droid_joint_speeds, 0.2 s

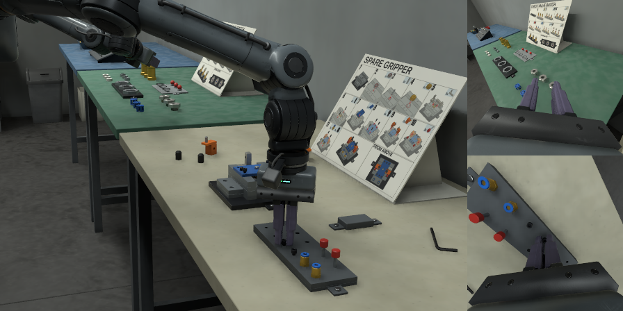R joints 92 58 -124 54 -64 19 30, 497 -614 30, 0 0 -100, -87 49 0, 8. L joints 50 76 -78 124 18 -95 -108, 496 477 190, 57 72 -38, 66 -69 -32, 29. Torso joints 437. Base. Camera 91 -1489 455, 32 90 -28, 94 -33 2

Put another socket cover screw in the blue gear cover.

[0.16, 0.05, 0.01, 0.09, -0.15, -0.05, -0.03, 1.00, 0.00, 0.00, 0.00, 0.00, 0.00, 0.00, 0.00, 0.69, 0.000, 0.000, 0.000, 0.00]
